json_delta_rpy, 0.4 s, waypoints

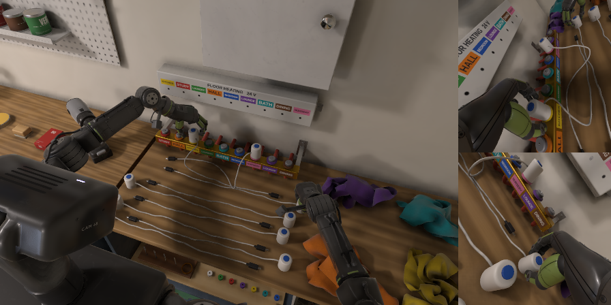R 572 -348 31, 21 -9 -97, 90 40 16, 27, tips 15 24 124, 24 67 125, 5 66 125, -10 40 60, -21 40 54. L 677 92 124, 17 -6 -98, -46 88 -14, 51, tips 15 -14 125, 24 -80 125, 6 -80 125, -10 -40 66, -22 -39 59. Base. Camera -59 -299 875, 66 22 -72, 33 -94 1

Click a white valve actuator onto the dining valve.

{"right": {"position": {"x": 0.3, "y": -0.1, "z": 11.9}, "grip": 0.13, "thumb": {"thumb_x": 3.1, "thumb_y": 30.3, "thumb_z": -10.3}, "index": {"index_x": -2.4, "index_y": -16.1, "index_z": -4.9}, "middle": {"middle_x": -0.2, "middle_y": -13.8, "middle_z": -5.3}, "ring": {"ring_x": 0.0, "ring_y": 1.8, "ring_z": -3.6}, "little": {"little_x": -0.1, "little_y": 1.3, "little_z": -2.1}}, "left": {"position": {"x": 0.1, "y": -0.1, "z": 8.1}, "grip": 0.54, "index": {"index_x": 0.0, "index_y": -0.1, "index_z": 0.0}, "middle": {"middle_x": 0.1, "middle_y": -0.3, "middle_z": 0.1}, "ring": {"ring_x": -0.1, "ring_y": 0.2, "ring_z": -0.3}, "little": {"little_x": 0.2, "little_y": 0.0, "little_z": 0.1}}}
